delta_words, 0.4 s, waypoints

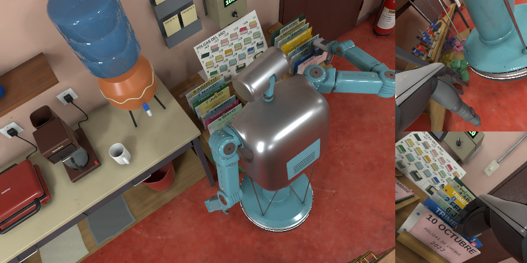R 387 1430 1210, -17 95 26, -52 -31 80, 7, tips 15 36 124, 21 58 126, 4 58 125. L -178 1921 556, -5 99 -13, -34 -14 -93, 96, tips 15 12 123, 21 -106 124, 4 -106 125. Base. Camera 2327, -15 87 48, 99 17 0

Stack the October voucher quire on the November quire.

R right 2 down 34 near 3 close 1t500500500i500499500m500501500 L right 0t500500500 B500500500
